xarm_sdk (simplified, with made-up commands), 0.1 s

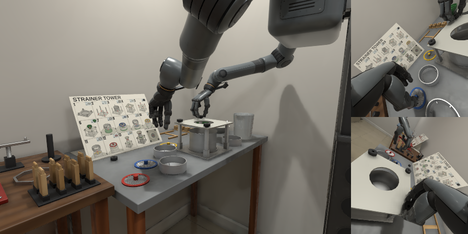R 505 -156 160, 0 -1 -100, 49 87 -1, 23, tips 18 27 124, 25 66 125, 6 66 125, -14 43 56. L 470 197 165, -1 2 -100, -94 35 2, 38, tips 17 -19 124, 26 -74 124, 6 -74 124, -13 -40 66. Base. Camera -35 775 312, 60 -79 -15, -80 -61 0
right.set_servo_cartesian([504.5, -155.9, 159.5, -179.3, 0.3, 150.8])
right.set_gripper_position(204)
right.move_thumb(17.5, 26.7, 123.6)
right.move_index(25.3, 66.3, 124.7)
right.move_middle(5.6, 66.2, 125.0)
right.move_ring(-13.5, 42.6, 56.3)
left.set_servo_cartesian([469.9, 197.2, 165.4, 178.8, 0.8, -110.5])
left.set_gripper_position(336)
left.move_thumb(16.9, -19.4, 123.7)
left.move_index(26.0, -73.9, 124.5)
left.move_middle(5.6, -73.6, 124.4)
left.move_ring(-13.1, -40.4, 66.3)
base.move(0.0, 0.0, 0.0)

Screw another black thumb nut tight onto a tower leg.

right.set_servo_cartesian([506.4, -158.3, 158.4, -178.6, 0.5, 154.7])
right.set_gripper_position(219)
right.move_thumb(17.5, 25.3, 123.6)
right.move_index(25.3, 67.7, 124.6)
right.move_middle(5.6, 67.7, 125.0)
right.move_ring(-13.4, 42.4, 56.6)
left.set_servo_cartesian([470.7, 196.5, 165.1, 178.7, 0.8, -110.5])
left.move_thumb(16.7, -19.2, 123.9)
left.move_index(25.9, -74.3, 124.8)
left.move_middle(5.6, -73.5, 124.3)
left.move_ring(-13.3, -40.7, 66.2)
